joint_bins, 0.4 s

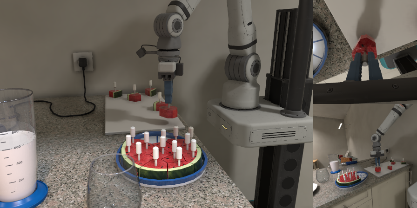R joints -29 9 125 0 46 49, 401 193 94, 0 0 -100, -34 -94 0, 11. Torso joints 466. Camera 581 1024 323, -16 -95 -28, -99 17 -1

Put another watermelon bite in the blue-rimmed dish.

118 130 103 128 151 85 19 128
